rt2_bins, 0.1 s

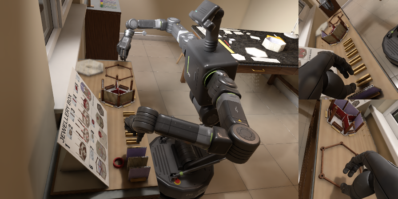R 425 -397 85, 0 0 -100, 50 87 0, 21, tips 15 29 124, 24 65 125, 6 65 125, -10 41 66, -21 39 60. L 438 342 123, 0 -1 -100, -4 100 -1, 18, tips 15 -30 124, 24 -63 125, 6 -63 126, -10 -40 66, -21 -39 59. Base. Camera 585 923 775, -22 -76 -61, -98 17 14

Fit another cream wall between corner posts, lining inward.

0 128 128 128 128 128 128 199 128 128 128 128 128 128 128 128 128 128 128 128 128 128 128 128 131 127 128 128 126 208 128 128 128 128 128 128 128 128 128 128 128 128 128 128 128 128 128 128
